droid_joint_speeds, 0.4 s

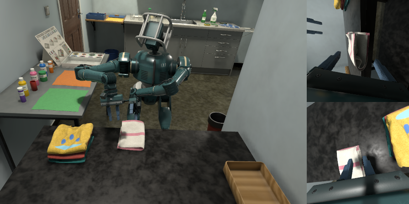R joints 94 48 -79 94 -96 81 48, 564 -211 898, 38 17 -91, 1 -98 -18, 30. L joints 89 -21 -119 105 -152 112 27, 379 -120 773, 95 0 -32, -31 24 -92, 100. Torso joints 219. Base. Camera 1429 -74 1540, -85 6 -52, 2 100 8

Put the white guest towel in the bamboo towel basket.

[0.00, 0.00, 0.00, 0.00, 0.00, 0.00, 0.00, 0.73, -0.17, 0.02, -0.08, -0.12, -0.22, 0.02, 0.41, 0.09, 0.000, 0.000, 0.000, 0.000]
